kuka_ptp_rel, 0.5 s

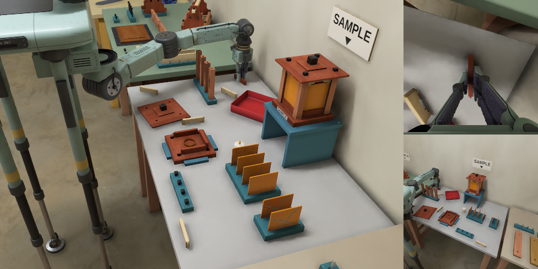R joints -41 95 87 45 -91 -96 71, 879 217 24, 0 0 -100, 97 25 0, 9. Torso joints 582. Base. Camera 204 -1265 859, 25 77 -59, 95 -30 2

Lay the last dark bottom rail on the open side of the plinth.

PTP_REL {A1 -0.33, A2 1.23, A3 -0.99, A4 1.28, A5 -0.34, A6 -1.52, A7 -1.08}
GRIP(0.0)
